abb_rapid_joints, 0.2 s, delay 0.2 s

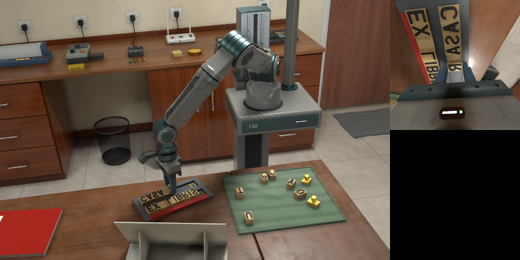R joints 27 57 -33 92 42 44 -12, 423 -422 41, 0 0 -100, -92 -38 0, 35. Torso joints 525. Base. Camera 1616 -417 928, -87 7 -49, 11 99 -5
MoveAbsJ [26.9,56.7,-33.2,92.5,41.5,44.0,-11.6], vmax, fine, tool0;
g_MoveTo 34.9;
Set_torso [524.5];
Set_base [0.0,0.0,0.0];

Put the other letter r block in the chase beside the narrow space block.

MoveAbsJ [27.4,57.8,-32.6,91.6,41.9,43.5,-11.7], vmax, fine, tool0;
g_MoveTo 26.9;
